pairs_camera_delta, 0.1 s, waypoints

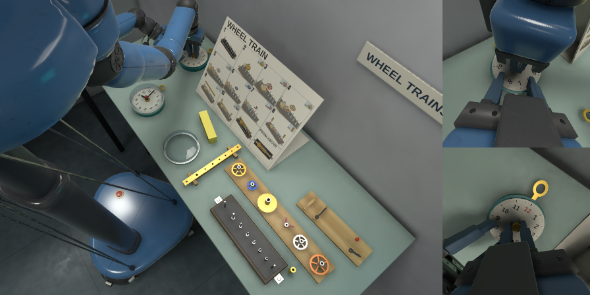R -119 -403 1255, 2 47 88, 96 25 -15, 19. L -166 -411 1257, 74 43 51, -19 87 -46, 50. Base. Camera 955, -1 -47 -88

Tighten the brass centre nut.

R: position x=+0 y=+0 z=+2 rotation rx=+0.2 ry=+7.1 rz=+14.0 grip=-19 | L: position x=-1 y=+4 z=+5 rotation rx=-0.1 ry=-0.6 rz=+0.4 | base forward=+0 left=+0 turn_left=+0.0
